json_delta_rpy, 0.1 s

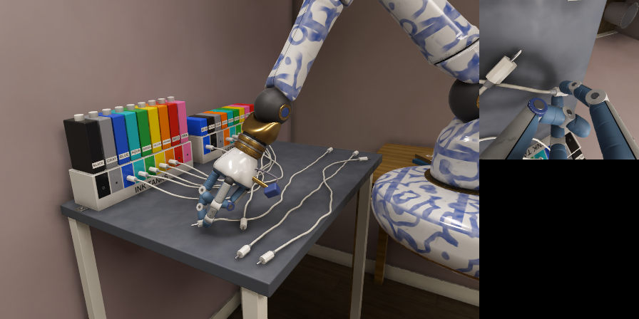R 462 343 30, 30 48 -82, 43 70 57, 19, tips 0 28 102, 11 3 148, -12 4 148. Base. Camera 36 803 352, 57 -76 -31, -81 -59 -4

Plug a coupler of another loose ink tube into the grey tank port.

{"arm": {"position": {"x": 9.6, "y": 0.2, "z": 14.3}, "rotation": {"roll": -0.1, "pitch": 0.0, "yaw": -3.6}, "grip": 0.03}}
